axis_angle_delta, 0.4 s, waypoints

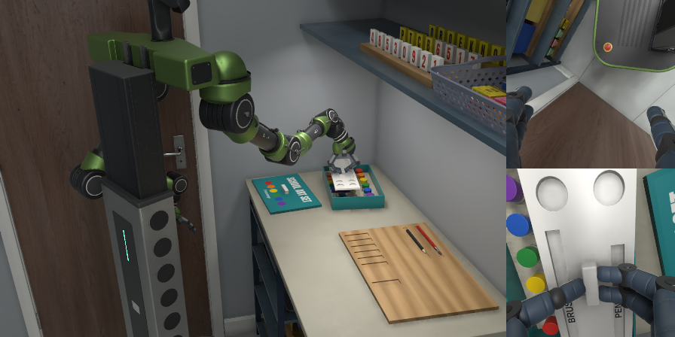R 748 -77 941, -2 0 -100, -74 67 1, 9, tips 0 -13 128, 12 13 130, -12 13 130. L 128 222 768, 21 0 -98, -98 0 -21, 126, tips 0 75 145, 12 -74 147, -12 -74 147. Base. Camera -773 -1372 1857, 58 71 -41, 76 -65 -4

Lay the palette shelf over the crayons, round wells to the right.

right position: 0.0 0.1 -1.4; rotation: -0.11 0.63 0.77 2.6; gripper: 0.0; thumb: 0.0 0.7 -0.3; index: 0.0 -0.7 -0.3; middle: 0.0 -0.7 -0.3
left position: 0.0 0.0 0.0
base: 0.0 0.0 0.0
